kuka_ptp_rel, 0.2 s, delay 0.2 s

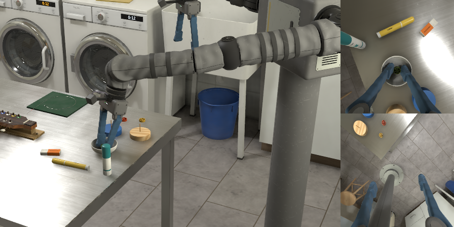R joints 102 52 -81 130 -115 123 -142, 369 -192 1089, 0 0 -100, 0 -100 0, 124. L joints 81 -13 -92 14 -126 82 -164, 762 22 875, 27 5 -96, 17 -99 0, 21. Camera 1248 1532 1748, -39 -81 -44, -91 42 1

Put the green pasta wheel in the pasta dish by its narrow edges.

L: PTP_REL {A1 0.00, A2 0.04, A3 0.00, A4 0.05, A5 0.00, A6 0.00, A7 0.01}
L: GRIP(36.1)
